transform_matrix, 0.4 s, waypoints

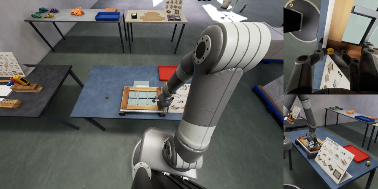R 400 64 920, 0 0 -100, 95 32 0, 19, tips 0 -22 175, 30 107 171, 0 19 178, -30 114 166. Base. Head 11 57. Camera 9 170 1681, 53 11 -84, 19 -98 0
matrix: -0.320 0.948 0.001 0.400 0.948 0.320 0.001 0.064 0.001 0.001 -1.000 0.920; gripper: 0.019; thumb: 0.000 -0.022 0.175; index: 0.030 0.107 0.171; middle: 0.000 0.019 0.178; ring: -0.030 0.114 0.166
base: 0.000 0.000 0.000
head: 0.194 0.996

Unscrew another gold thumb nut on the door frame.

matrix: -0.936 0.353 0.000 0.400 0.353 0.936 0.001 0.064 0.000 0.001 -1.000 0.920; gripper: 0.004; thumb: 0.000 -0.007 0.170; index: 0.030 0.106 0.171; middle: 0.000 -0.004 0.168; ring: -0.030 0.101 0.174
head: 0.179 1.002
